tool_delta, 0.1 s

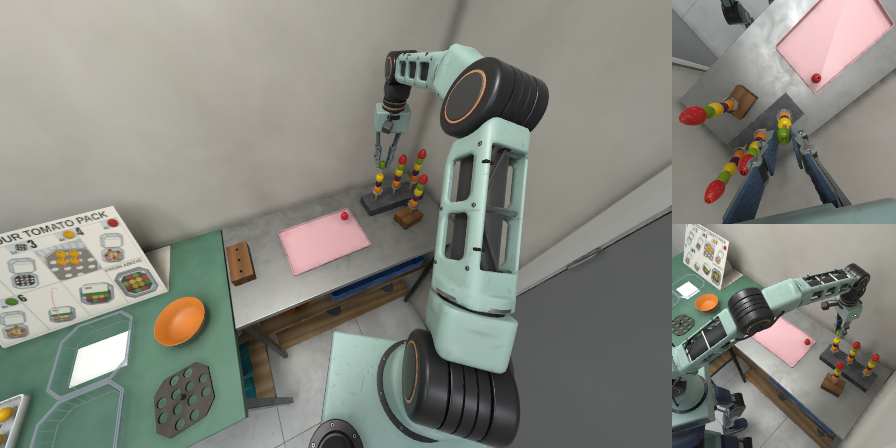R 164 483 646, 1 100 0, -100 1 5, 23. Camera 716, 0 79 61, 100 0 0

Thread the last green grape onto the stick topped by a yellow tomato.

R500500525499499500496
